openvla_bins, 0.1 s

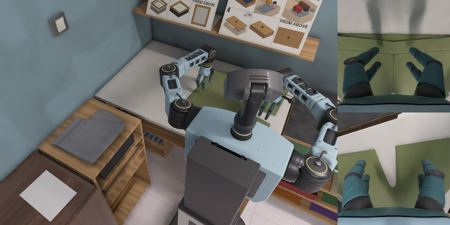R 526 -21 1307, 1 66 75, -67 56 -49, 112, tips 19 -66 131, 19 66 131, -19 66 131, -19 -66 131. L 212 -179 1500, 1 66 75, 57 -63 54, 61, tips 19 39 131, 19 -38 131, -19 -38 131, -19 38 131. Base. Camera 1072, -2 -66 -75

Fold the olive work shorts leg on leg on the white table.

130 130 136 128 124 123 255 128 128 128 128 128 128 128 128 128 128 128 128 128 129 129 128 128 128 136 128 128 128 128 130 128 128 130 128 128 126 128 128 128 128
